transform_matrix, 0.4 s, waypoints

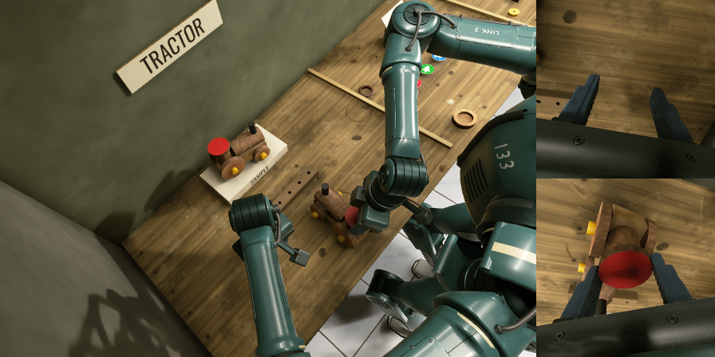R 289 145 112, 26 9 -96, -31 95 0, 56. L 403 319 138, 1 0 -100, 26 96 0, 58. Base. Camera 203 434 827, 38 -33 -86, -82 -55 -16
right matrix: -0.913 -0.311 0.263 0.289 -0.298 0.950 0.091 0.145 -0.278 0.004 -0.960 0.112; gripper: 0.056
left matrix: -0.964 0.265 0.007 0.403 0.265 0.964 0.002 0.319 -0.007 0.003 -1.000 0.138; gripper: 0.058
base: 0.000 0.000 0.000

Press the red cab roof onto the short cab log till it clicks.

right matrix: -0.914 -0.312 0.258 0.289 -0.299 0.950 0.087 0.145 -0.272 0.002 -0.962 0.117; gripper: 0.046
left matrix: -0.964 0.265 0.007 0.403 0.265 0.964 0.001 0.319 -0.007 0.003 -1.000 0.138
